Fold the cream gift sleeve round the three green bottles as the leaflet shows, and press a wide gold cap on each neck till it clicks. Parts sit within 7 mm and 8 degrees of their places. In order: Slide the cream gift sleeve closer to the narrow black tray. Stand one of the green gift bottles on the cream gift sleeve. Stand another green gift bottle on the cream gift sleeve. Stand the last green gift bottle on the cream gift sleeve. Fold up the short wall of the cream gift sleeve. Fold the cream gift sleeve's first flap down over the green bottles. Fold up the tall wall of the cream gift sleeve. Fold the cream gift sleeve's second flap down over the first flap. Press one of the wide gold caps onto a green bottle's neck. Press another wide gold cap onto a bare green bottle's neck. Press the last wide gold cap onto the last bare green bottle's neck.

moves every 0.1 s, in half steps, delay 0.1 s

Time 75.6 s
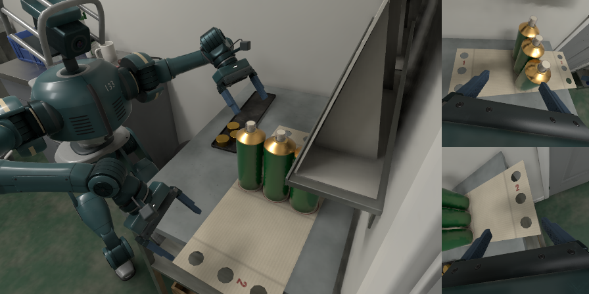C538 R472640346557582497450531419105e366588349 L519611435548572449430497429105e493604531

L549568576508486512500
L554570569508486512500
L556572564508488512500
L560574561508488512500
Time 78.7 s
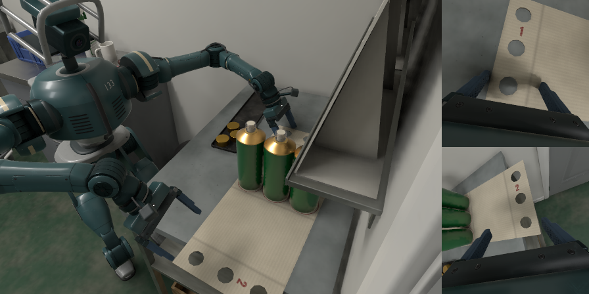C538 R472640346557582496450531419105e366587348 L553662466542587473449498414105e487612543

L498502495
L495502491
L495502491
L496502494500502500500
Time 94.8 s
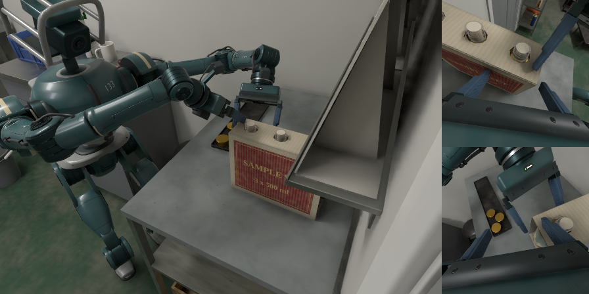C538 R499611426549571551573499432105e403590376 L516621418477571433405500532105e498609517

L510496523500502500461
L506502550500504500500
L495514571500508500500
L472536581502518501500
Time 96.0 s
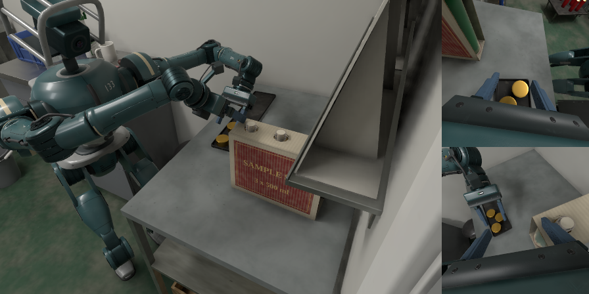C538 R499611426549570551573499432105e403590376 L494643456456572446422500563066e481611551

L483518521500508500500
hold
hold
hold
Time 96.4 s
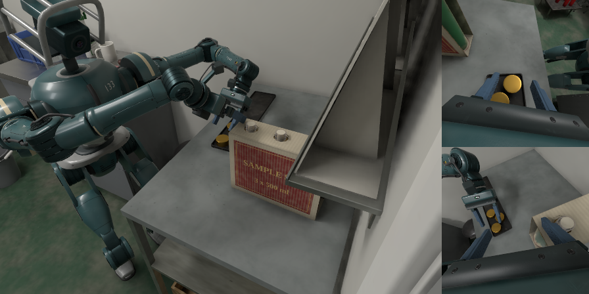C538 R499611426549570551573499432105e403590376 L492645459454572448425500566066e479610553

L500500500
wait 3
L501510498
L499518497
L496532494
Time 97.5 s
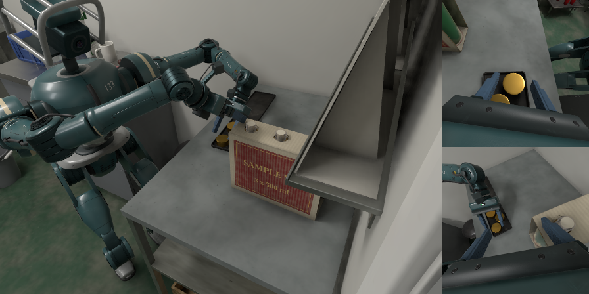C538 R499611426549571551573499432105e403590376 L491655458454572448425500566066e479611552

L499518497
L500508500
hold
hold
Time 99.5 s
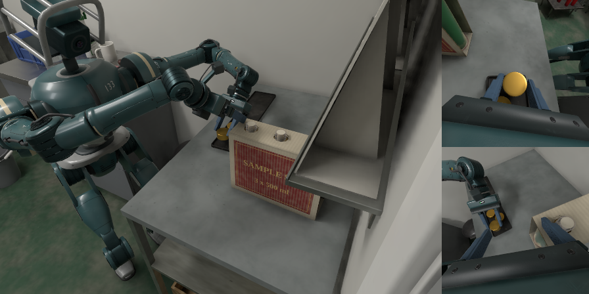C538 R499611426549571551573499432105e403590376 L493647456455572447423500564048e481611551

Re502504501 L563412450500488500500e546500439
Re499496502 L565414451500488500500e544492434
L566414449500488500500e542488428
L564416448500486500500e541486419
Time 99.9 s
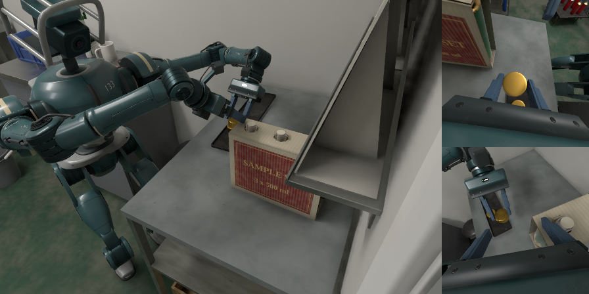C538 R499611426549571551573499432105e403589376 L506627445460572444418500558048e492611535

R501506498 L565418444500486500500e536476415
L567422441498486499500e532466409
L568430432498484499500
L568438426501484498500
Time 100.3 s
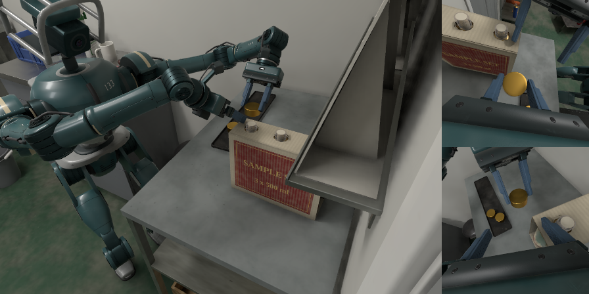C538 R499611426549570551573499432105e403589376 L519610433465572440413499550048e498605516

L565450418501484498500
L561464412501484498500
L550482419499486497500
L539494429499488497500
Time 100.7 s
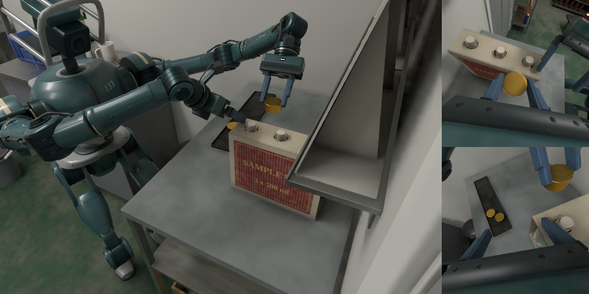C538 R499611426549571551573499432105e403589376 L532600416471572437409499540048e498595493

L528502451
L518502471500494500500
L510502487500496500500
hold
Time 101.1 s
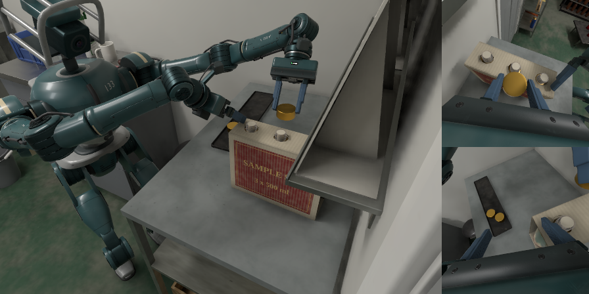C538 R499611426549570551573499432105e403589376 L536599408474572436407499536048e496592484

hold
hold
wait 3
L503502499
hold
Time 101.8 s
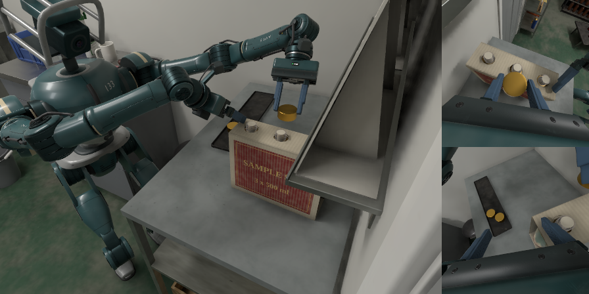C538 R499611426549571551573499432105e403589376 L536600407475572435406499535048e496592484

hold
hold
L496502488
L491502475
L484504459
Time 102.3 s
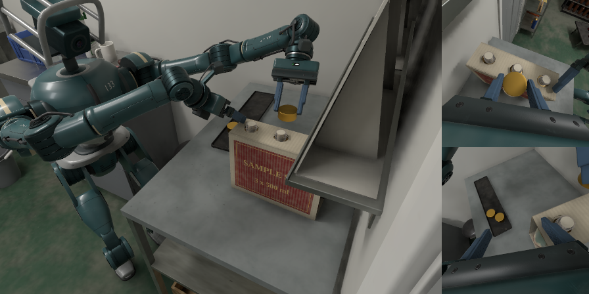C538 R499611426549571551573499432105e403589376 L536600406475572435406499535048e496592482

L479506451
L481508456
L487508467
L494510483
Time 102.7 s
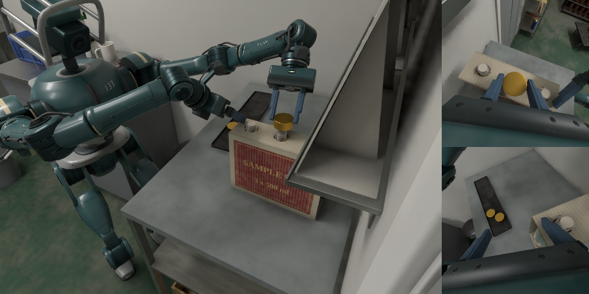C538 R499611425549570551573499432105e403589376 L532601397475572436406499535048e495592478

L497514490
L501514498
L500512500
L500512500
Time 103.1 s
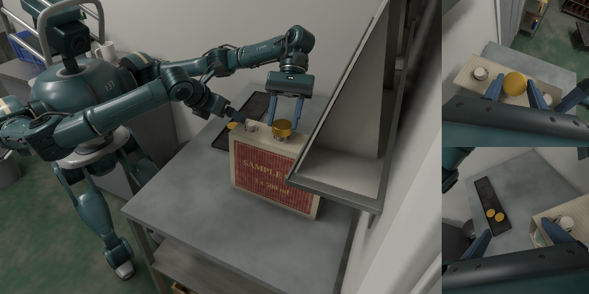C538 R499611426549571551573499432105e403589376 L531603395475572435406499535048e495594478

L502514501
L502516501
L500516500
L501518498
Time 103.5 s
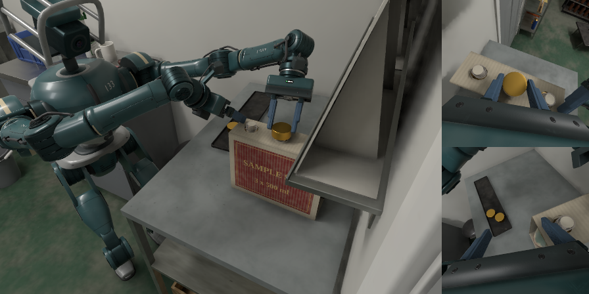C538 R499611426549571551573499432105e403589376 L531606395475572435406499535048e496596479

L501516498
L502516501500500500500
L502518501
L503520499
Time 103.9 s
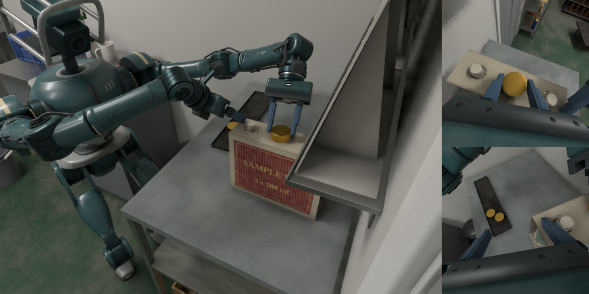C538 R499611425549571551573499432105e403589376 L531607395475572435406500535048e497597481

L503518499
L503512499
L503506499
L503500499
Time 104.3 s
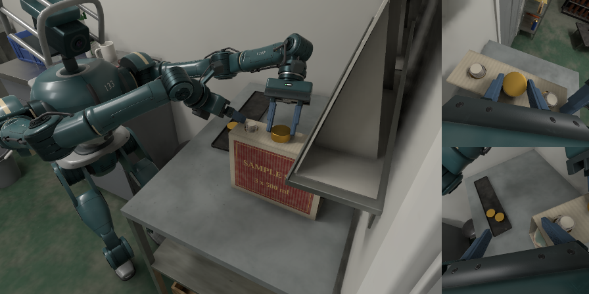C538 R499611426549570551573499432105e403589376 L531607395475571434406500535048e497598481

L503496499
hold
hold
hold
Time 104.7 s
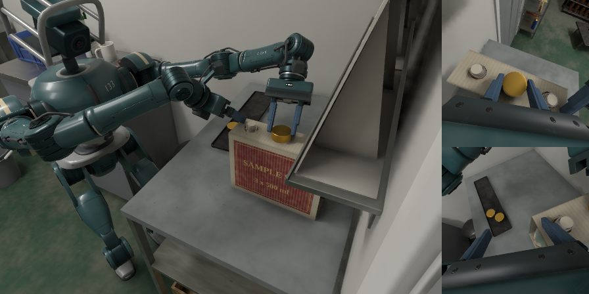C538 R499611425549570551573499432105e403589376 L531607395475572435406499535048e496597480

L502496501500500500518
hold
hold
L500502500
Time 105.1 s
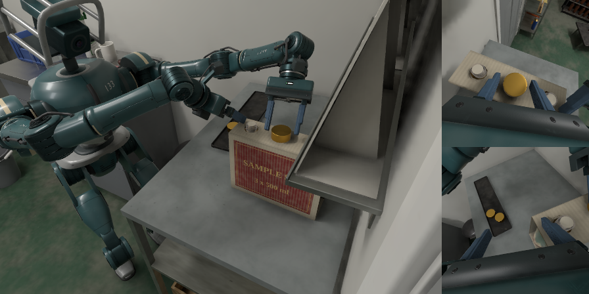C538 R499611425549571551573499432105e403589376 L531606395475572435406499535066e496596480

R497500497 L501496503
R494490493 L503486508
R486470481 L505466519
R477448467 L506446533
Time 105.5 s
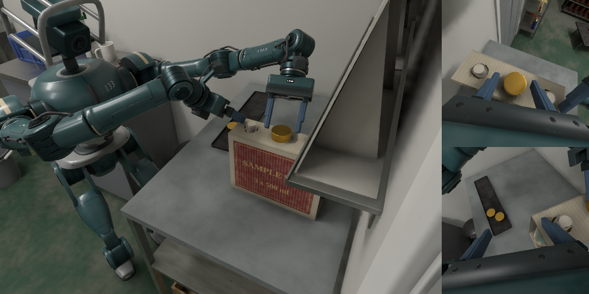C538 R498610425548571551573499432105e402589375 L532605396475572435407499535066e496596480

R473442450502504501500 L503448553
R476456441500510500500 L491480570498496499500
R480472432500516500500 L482510581497494501500
R480482415500522500500 L472534586497496501500
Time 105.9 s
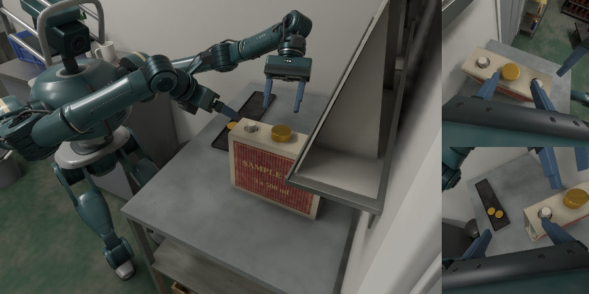C538 R493600414551571549570500428105e397585371 L531597408477572434406500534066e497593487

R478486394500526500500 L463546586497496501500e501550632
R477488385500528500500 L459558585495496502500
R478490388499526502500 L459564585495494502500
R479490392499526502500 L460570579497494503500
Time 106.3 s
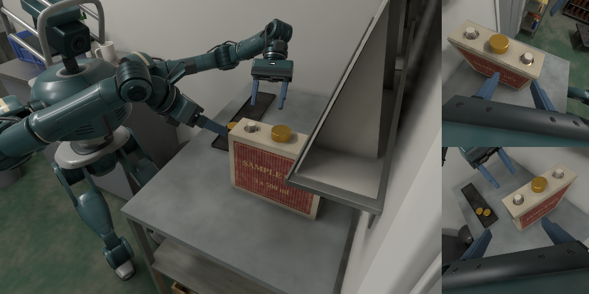C538 R488596390560571538554500416105e385583360 L524609428479569431404501529066e497606520

R479490397500524500500 L457572575497496503500
R480492415500520500500 L456574571497496503500
R485494429500516500500 L458574572497496501500
R491496453500512500500 L461576571497494501500
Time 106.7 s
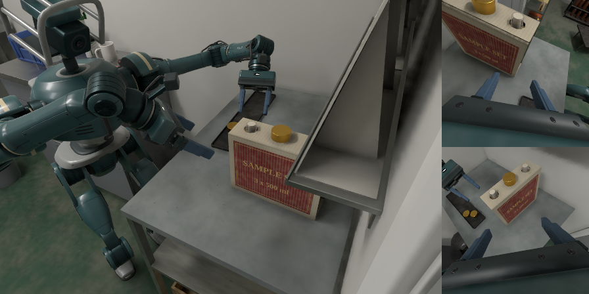C538 R484595372564571529541500409105e378583356 L515623443482568429403501525066e487610543

R495498470500508500500 L461576571497494503500
R498500488 L464572569495494502500
L467566566496494500500
L474556559497496501500e442490548
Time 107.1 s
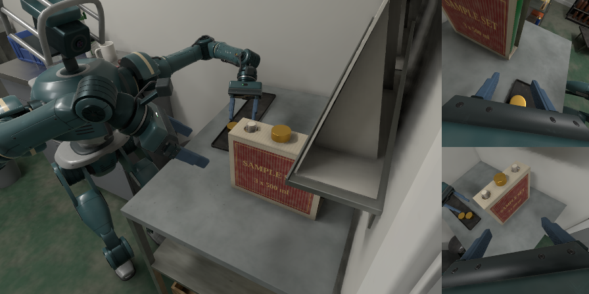C538 R483594368565571527537500407105e377583355 L509637456484565426402501521066e476609556

L480542546499498502500
L487528532499498502500
L493518519
L497508507
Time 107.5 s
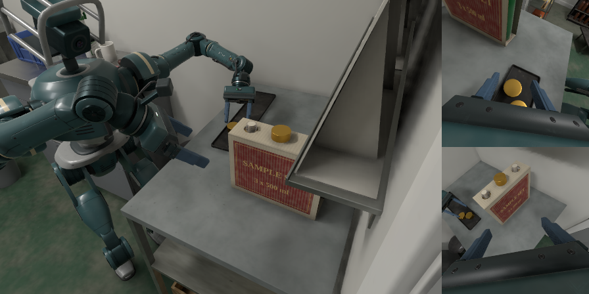C538 R483594368565571527537500407105e377583355 L505645464486564425402500519066e465607564

R500500500 L499502502500500500500
hold
L500500500
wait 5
L499500502
hold
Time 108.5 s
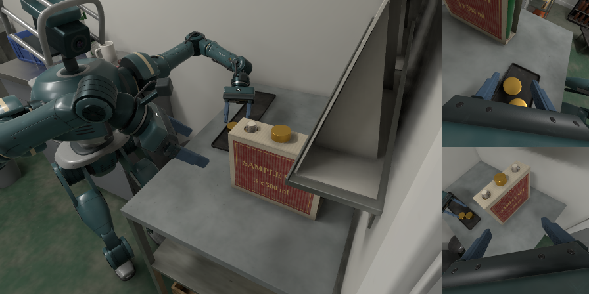C538 R483594368565571527537500407105e377583355 L505645465486564425402500519066e464606564

hold
hold
L499506497
L500516496
L499532493
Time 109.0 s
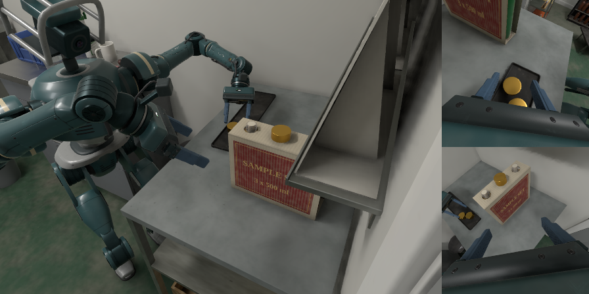C538 R483594368565571527537500407105e377583355 L504647465486564425402500519066e465606564

L499544491
L497546492
L497542492
L498530495
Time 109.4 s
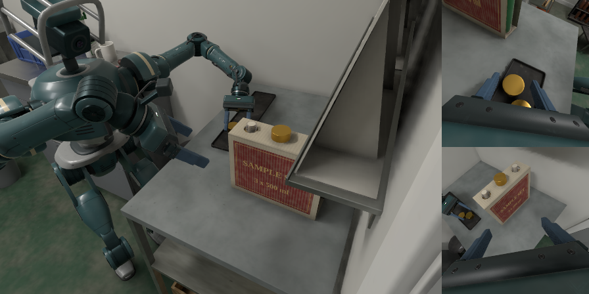C538 R483594368565571527537500407105e377583355 L504655463486564425402500519066e466607563

L500518496
hold
hold
L500500500
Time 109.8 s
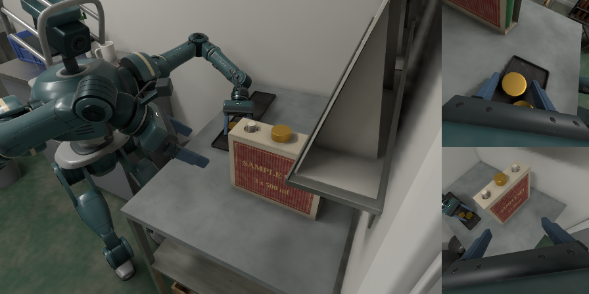C538 R483594368565571527537500407105e377583355 L504658462486564425402500519066e467607563

L500500500500500500472
hold
hold
hold
hold
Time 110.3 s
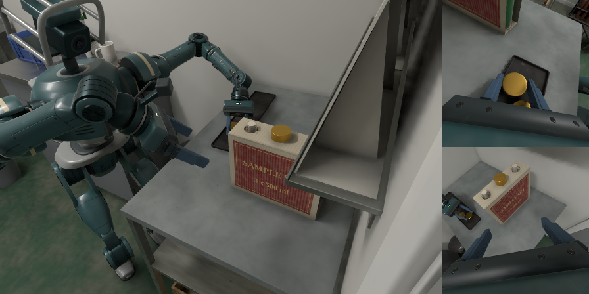C538 R483594368565571527537500407105e377583355 L504658462486564425402500519049e467607563

hold
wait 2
L500488500
L503472499
L509446493500496500500
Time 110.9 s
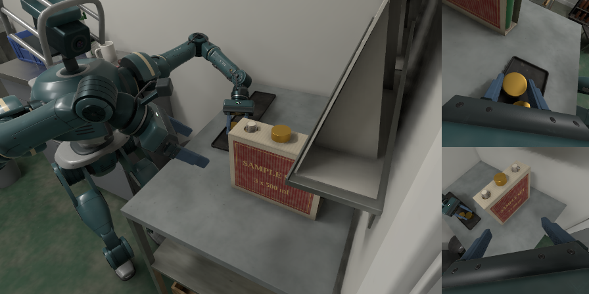C538 R483594368565571527537500407105e377583355 L504655462486564425402500519048e467607563

L519426484500490500500
L538416466500480500500
L555418449500472500500
L564422437500470500500
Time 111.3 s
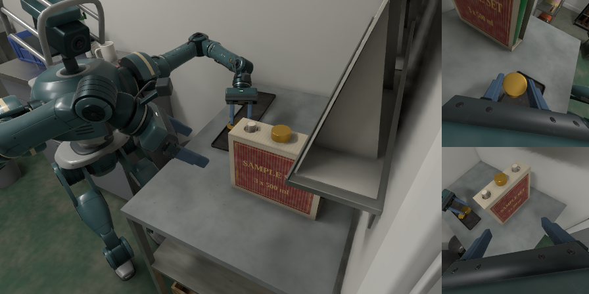C538 R483594368565571527537500407105e377583355 L511639456495564424400500506048e471607560

L562426437498470499500
L564424433498470499500
L562428432498470499500
L561430430500472500500
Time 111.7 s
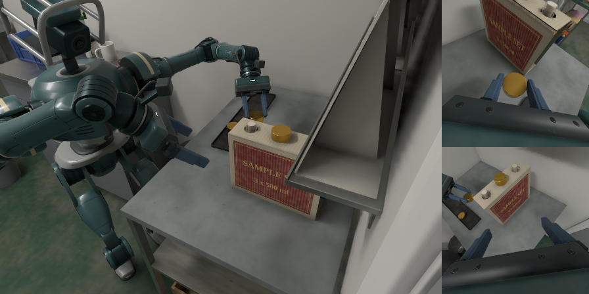C538 R483594368565571526537500407105e377583355 L524624442511564424401500485048e484611547

Re500500500 L560432427500472500500e558496414
L555432423500472500500
L552436419501470498500
L548442414501470498500
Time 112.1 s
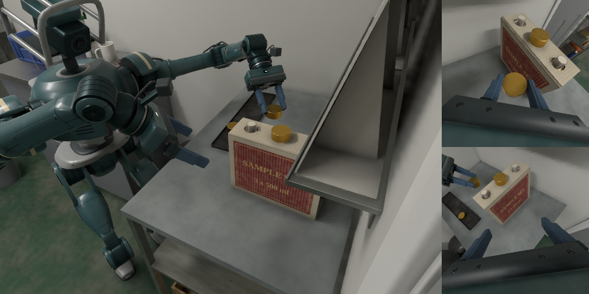C538 R483594368565571526537500407105e377583355 L535610426526565428406499466048e495609527

L543448409499470497500
L531456407498470499500
L522464408500470500500
L510478416501474498500
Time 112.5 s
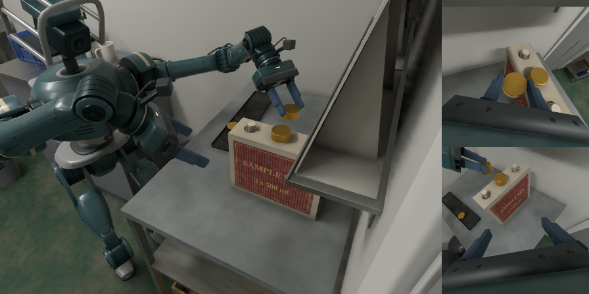C538 R483594368565571526537500407105e377583355 L542600407540565435415499447048e499603504

L502488432501480498500
L498496452501486498500
L499498471498490499500
L499502487
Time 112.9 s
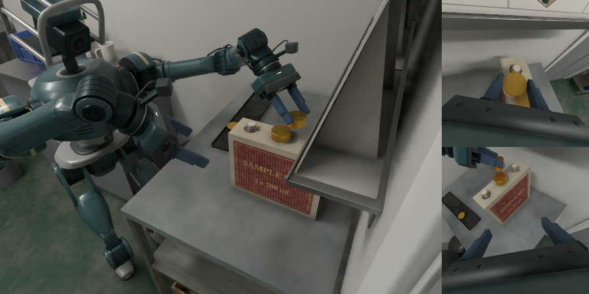C538 R483594368565571526537500407105e377583355 L542598396548564440422500438048e499599494

hold
hold
hold
hold
L508502490
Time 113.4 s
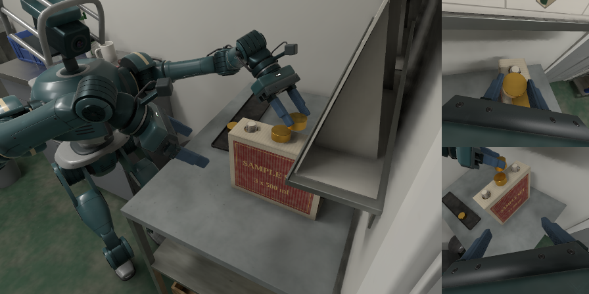C538 R483594368565571527537500407105e377583355 L542599395548564440423500437048e499599492

L519504480
L529508464
L537510457
L533510461
